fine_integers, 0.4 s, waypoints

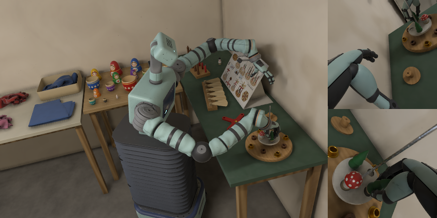R 654 -30 896, 6 2 -100, 71 70 6, 12, tips 13 24 104, 18 51 105, 4 45 105. L 570 279 1023, 0 0 -100, -85 52 0, 81, tips 13 26 94, 18 -104 94, 3 -104 96. Base. Camera 674 -1178 1897, -37 74 -57, 93 34 -16
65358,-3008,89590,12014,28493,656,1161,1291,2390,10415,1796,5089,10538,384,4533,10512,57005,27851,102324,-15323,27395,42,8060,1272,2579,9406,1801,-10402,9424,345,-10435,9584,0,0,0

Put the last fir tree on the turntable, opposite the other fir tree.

65343,-3199,88888,12016,28494,651,0,1375,3106,10233,1678,4364,10236,391,4472,10475,56984,27838,102340,-15322,27393,50,8060,1265,2592,9395,1796,-10405,9419,350,-10433,9511,-3,-6,-3
